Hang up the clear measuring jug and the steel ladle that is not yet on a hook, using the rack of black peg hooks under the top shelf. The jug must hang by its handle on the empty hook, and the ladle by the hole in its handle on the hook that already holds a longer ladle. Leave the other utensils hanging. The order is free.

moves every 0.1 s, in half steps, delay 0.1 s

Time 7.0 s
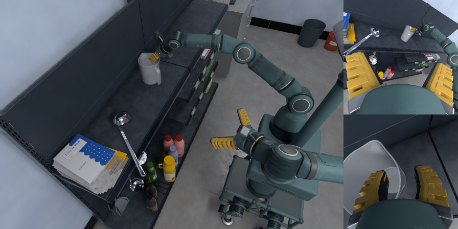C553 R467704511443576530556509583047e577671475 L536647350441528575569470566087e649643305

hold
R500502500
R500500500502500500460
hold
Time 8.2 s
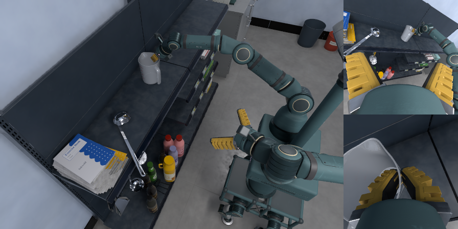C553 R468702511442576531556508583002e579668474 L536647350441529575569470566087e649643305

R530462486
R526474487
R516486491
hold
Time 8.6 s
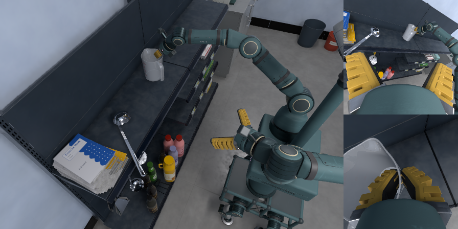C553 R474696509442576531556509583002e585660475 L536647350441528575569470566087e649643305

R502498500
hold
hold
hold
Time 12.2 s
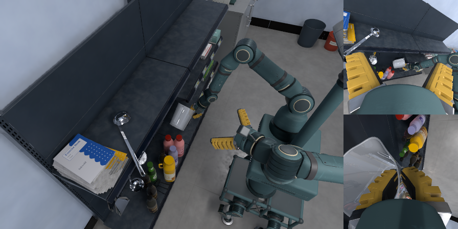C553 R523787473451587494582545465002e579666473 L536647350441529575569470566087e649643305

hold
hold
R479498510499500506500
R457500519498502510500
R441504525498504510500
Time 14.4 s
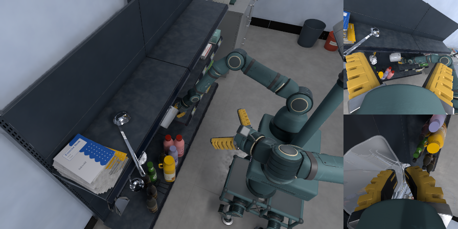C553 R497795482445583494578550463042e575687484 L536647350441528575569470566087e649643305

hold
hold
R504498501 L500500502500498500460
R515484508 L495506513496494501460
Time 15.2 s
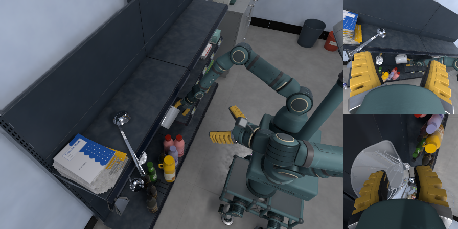C553 R507787484444583494578550463047e581676485 L533650358430533563560480577055e650639312

R591474470 L478528561481470510500
R594478464 L473528564483468510500
R587482469 L469530565487468513500
R567488477 L461534569490470516500
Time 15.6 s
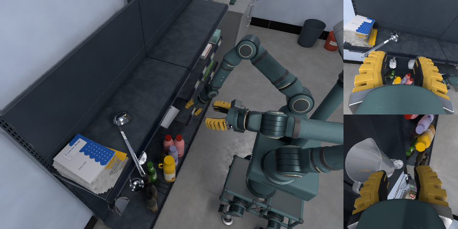C553 R526782478444583494578550463047e584663477 L527656372415533541541494591047e649632328

R545492482 L453538571495470519500
R523496491 L439542568502472519500
L429544566509476516500e387460546
L421542558515482508500e361470517
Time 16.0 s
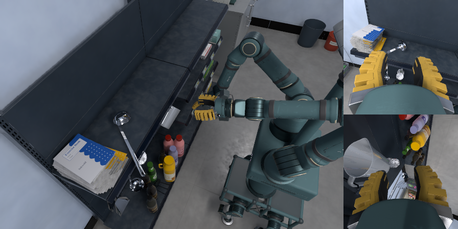C553 R533780475444583494578550463047e585659475 L515665386405522522522499597047e632623342

L417538548518488502500e342486484
L426532536517492496500
L438526527514496491500
L445518524512498491500
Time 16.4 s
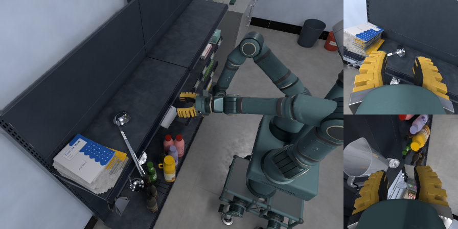C553 R532781475445583494578550463047e585659475 L499672395404522518515487598047e602623335

L441518523511496486500
L431526525511496480500e361562445
L421532533512496474500
L413534537511496470500
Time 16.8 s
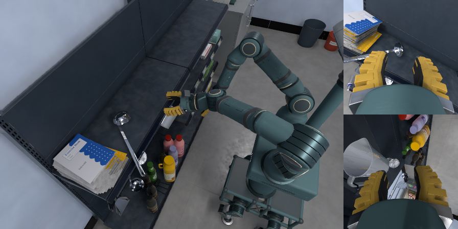C553 R532780475445583494578550463047e585659475 L485677400407534517509476597047e573635324

L409534538510494467500
L409534538510494467500
L409536540510494465500
L409534540511492470500
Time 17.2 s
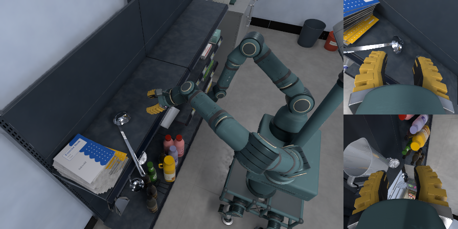C553 R532780475445583494578550463047e585659475 L465685409418555516498469595047e550650329

L406534542511492472500e416578563
L410534541512492476500e429576568
L418532536510492482500e445568569
L438522527508492492500
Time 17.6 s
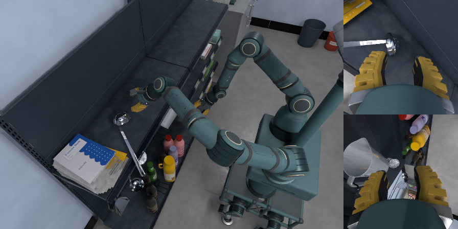C553 R532781475445583494578550463047e585659475 L446693417429568517486463592047e534666344

L459512517507494496500
L478502505
R500500498
hold
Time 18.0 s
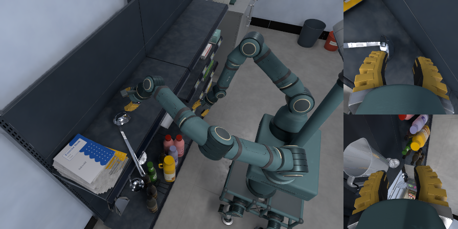C553 R532780475445583494578550463047e585659475 L441695420430569517483461590047e531670349

hold
hold
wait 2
L499498498
hold
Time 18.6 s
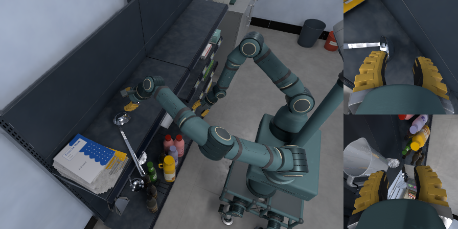C553 R533781475445583494578550463047e585659475 L441694420430569517483460590047e532670349

hold
hold
R500502500 L500502500
R500512500e500512500 L500512500e500512500
R500528502e502528500 L500528500e500530502
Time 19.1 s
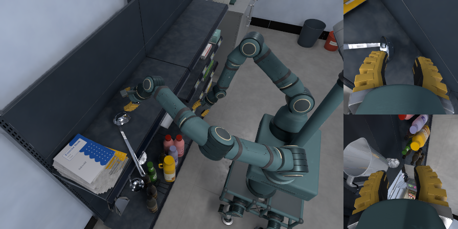C553 R532781475444583494578550463047e585660475 L441694420430569517483460590047e532671349

R500544500e500542500 L500544500e500544500
R500550500e498548501 L500550502e498548500
R500550500e496548501 L500550500e498546500
R500544500e498544500 L500544500e500542500
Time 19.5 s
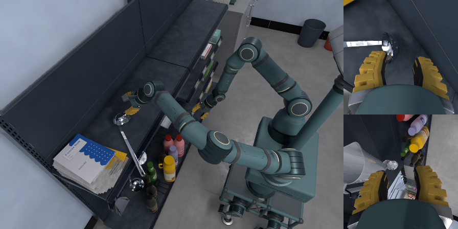C553 R532790475445583494578550463047e584670475 L441704420430569517483460590047e531680349

R500530500e506532499 L500530500e501538502
R500512500
hold
L500498500
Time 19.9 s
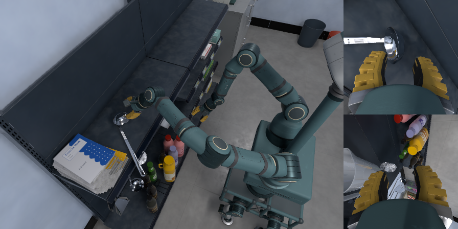C553 R533796475445583494578550463047e585674475 L441709420430569517483461590047e532685349

hold
hold
L487516503
L474530506500502500500
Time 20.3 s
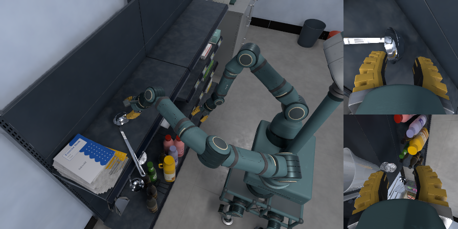C553 R532796475445583494578550463047e585675475 L440709420430569517483460590047e531686350

L462540512
L460536513
L470528514
L481518510500500502460
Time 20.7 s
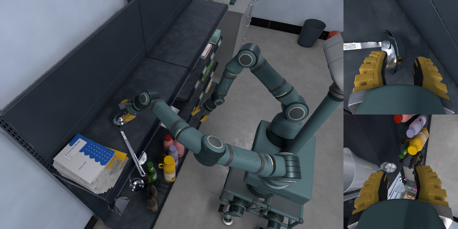C553 R532796475445583494578550463047e585675475 L433717422430569518484461590047e528693356

L488512507500500502460
L491506504502500500460
hold
L500500500500500500460
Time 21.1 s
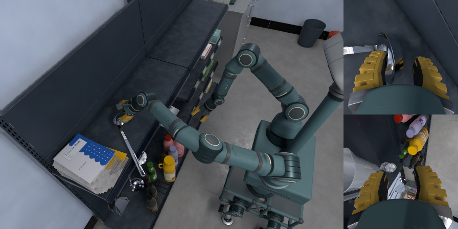C553 R532796475445583494578550463047e585675475 L430719423430569518484460590029e527695358

hold
hold
hold
hold
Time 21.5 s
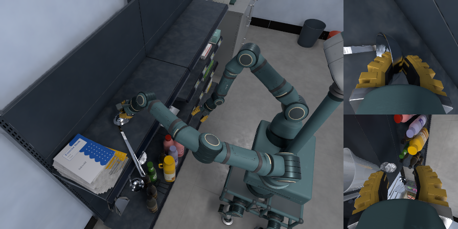C553 R532796475445583494578550463047e585675475 L430719423430569518484460590006e527695358

hold
hold
hold
L500498500
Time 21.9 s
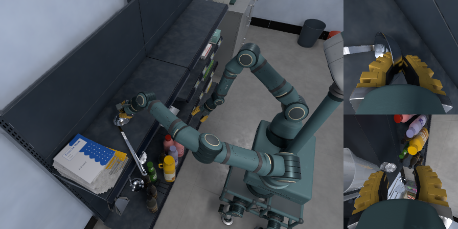C553 R532796475445583494578550463047e585675475 L430719423430569518484460590003e527695358

L500482500
L500464500
L502446500
L502438500
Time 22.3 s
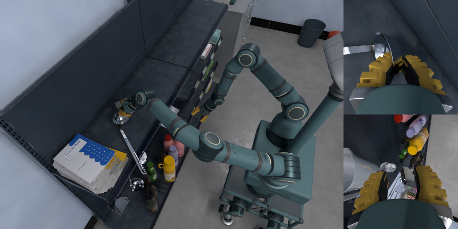C553 R532796475445583494578550463047e585675475 L430713423430569518484460590003e528693360

L500446500
L500462500
L500482500
L500494500
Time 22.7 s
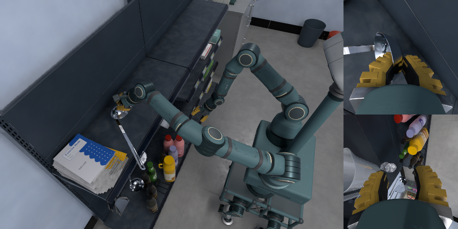C553 R532796475445583494578550463047e585675475 L430704423430569518484460590003e529691364

hold
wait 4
L502500500
hold
L500500500
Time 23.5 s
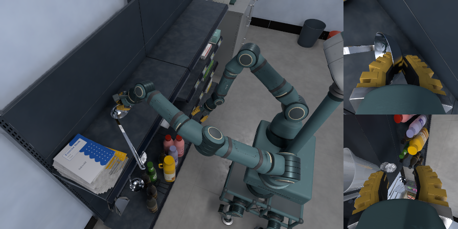C553 R532796475445583494578550463047e585675475 L430704423430569518484460590003e529691364

hold
hold
L518500486492504498500
L534502469484508496500
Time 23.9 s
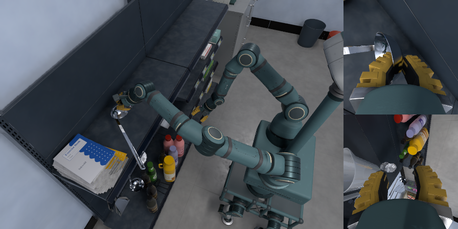C553 R532796475445583494578550463047e585675475 L431705423430569517485462591003e530690362

L553504449476512497500
L567506440470516495500
L579510432466518496500
L582514429467516499500
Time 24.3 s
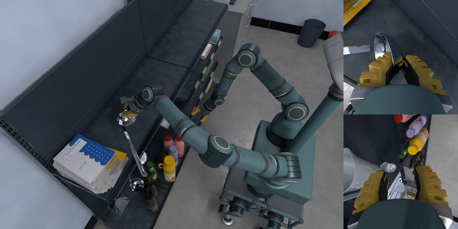C553 R532796475445583494578550463047e585675475 L445706411433573510494481598003e535680344

L583520427469516503500
L580526430470518505500e555454422
L577534434470518505500e557458431
L573544435472518508500e559458442
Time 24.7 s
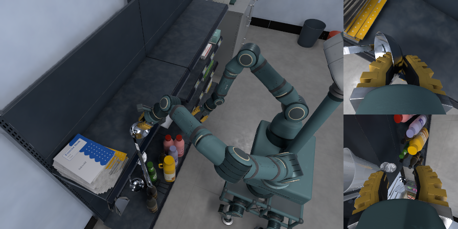C553 R532796475445583494578550463047e585675475 L462712395431572503507503600003e547670327

L567554440471520510500e558462452
L563564443471522510500e549470464
L553576449473522510500e536482469
R499498498500500498500 L546584453473524512500e520496474
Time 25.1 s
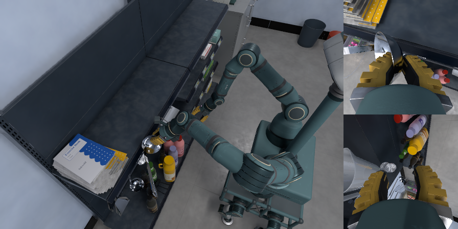C553 R532796475445583494578550463047e585675475 L475725383425566500521524595003e557663318

R492488480500500492500 L536592459473526510500e502514476
R483474457499498487500e499474461 L529594464473526510500e485528474
R474460434496496483500e502466455 L522602466475524509500
R470454419494494480500 L517602471475524509500
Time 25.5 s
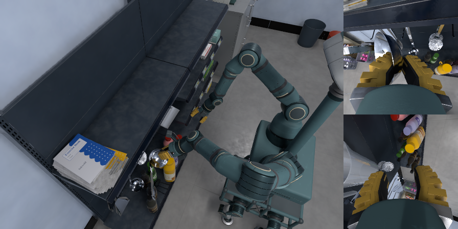C553 R530791467452587492583542464047e585670469 L482746375421561502536544582002e555669313

R467448412492490482500 L511602478475526509500
R467446412489486485500 L508604481476526507500
R465446414488484489500 L504604482476526507500
R463446411487484493500 L502604484474526506500e461586481
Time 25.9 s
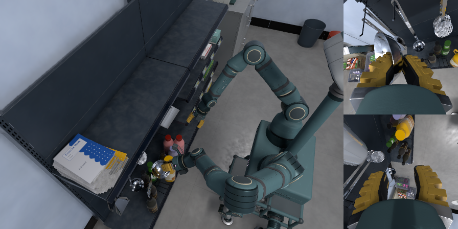C553 R522779448463591483590530469047e589668472 L484768371418557507547560565002e546684308

R464444407487486495500 L499608485474526506500
R466446408487486495500e493514511 L497608487476526507500
R467446410491488496500e486512499 L494604488478526505500
R467448412494492499500 L492604490476526505500
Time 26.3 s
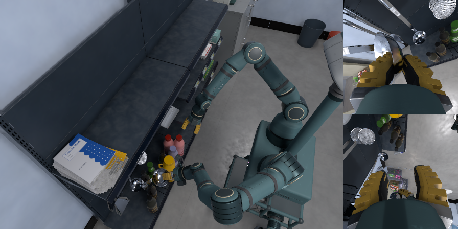C553 R515767429469591472594524476047e588670473 L483792368418556513555572543002e538703305

R464444406496494501500 L490608489476528505500
R465448410500496500500 L490606491476528505500
R465446412503498503500 L491606494476528505500
R465446410505500505500 L489604495478528505500
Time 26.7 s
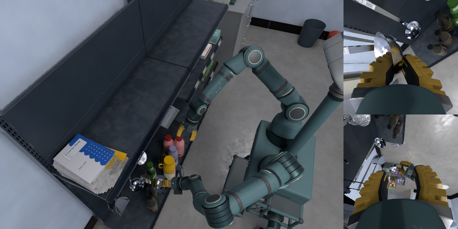C553 R508756409470591471595525479047e584668462 L481815366419556520559579516002e534721307

R465448410507502506500 L487604495478528505500
R464446409508502510500 L486606497478528505500
R465446412507502514500 L486602497478528505500
R470452419507502516500 L486592497480526506500
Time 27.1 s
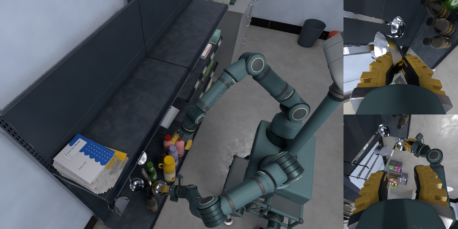C553 R500744389463590476592532479047e581666446 L478838365422557528557582491002e532738311

R476462437505502515500 L490572498485520505500
R483474457504502511500 L494548499489512504500
R493486478 L496524499494506501500
R497496495500500502500
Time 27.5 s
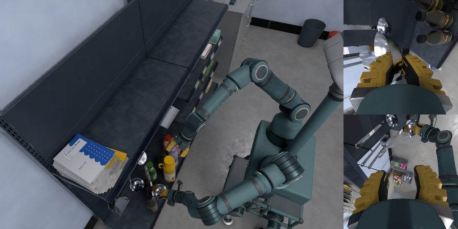C553 R496738379456587479589540479047e581665436 L476850365424558531553582477002e532747315

R500500502500500502500
hold
L500498500501500502500
hold
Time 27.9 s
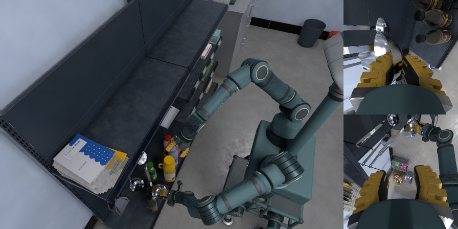C553 R496738379455587479589541479047e581665436 L476849365424558531553582477002e532747315

R500500500
L498500501
L482498506
L466498515
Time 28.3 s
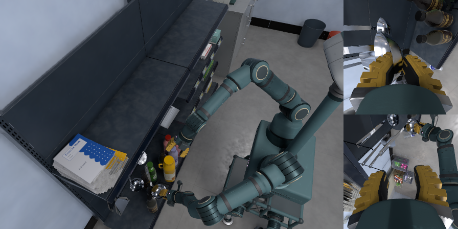C553 R496738379455587479589541479047e582665436 L475849365424557531552582478002e532747315

L461500518
L465504517502500500500
L471506512
L475506511
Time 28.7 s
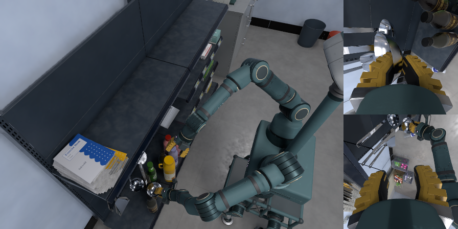C553 R496738379455587479589541479047e581665436 L467850369424557532553582478002e531750320

L479508510500500500500
L482508508
L477508511501500502500
L473508512501500504500
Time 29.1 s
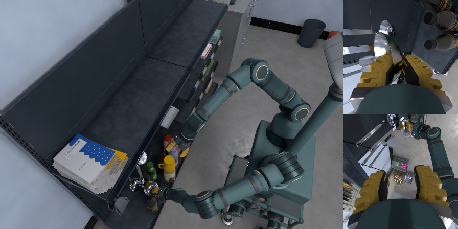C553 R496738379455587479589541479047e582665436 L463852371424557532552582479002e530753323

L468508513503500507500
L465506517504500509500
L463508518504500511500
L463510518506500512500
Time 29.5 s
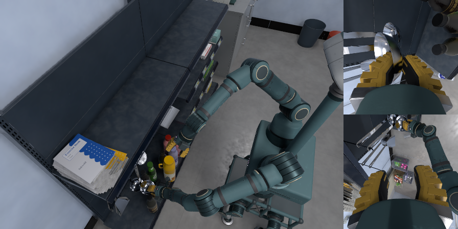C553 R496738379455587479589541479047e582665436 L455854374421552533548586480002e531760327

L465508517506500512500
L470506514504500509500
L482504508503500507500
hold
